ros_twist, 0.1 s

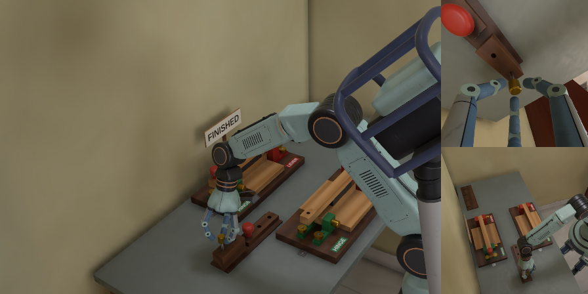R 511 -19 111, 9 27 -96, -9 96 26, 34, tips 0 -25 147, 22 13 147, -21 12 146. Base. Camera -28 1065 1150, 36 -77 -52, -92 -37 -9

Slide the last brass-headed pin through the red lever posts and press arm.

twist: {linear: {x: 0.002, y: 0.003, z: -0.008}, angular: {x: 0.00, y: 0.00, z: 0.00}}
gripper: {position: 0.034}
thumb: {thumb_x: 0.000, thumb_y: 0.000, thumb_z: 0.000}
index: {index_x: 0.000, index_y: 0.000, index_z: 0.000}
middle: {middle_x: 0.000, middle_y: 0.000, middle_z: 0.000}
cmd_vel: {linear: {x: 0.000, y: 0.000}, angular: {z: 0.00}}
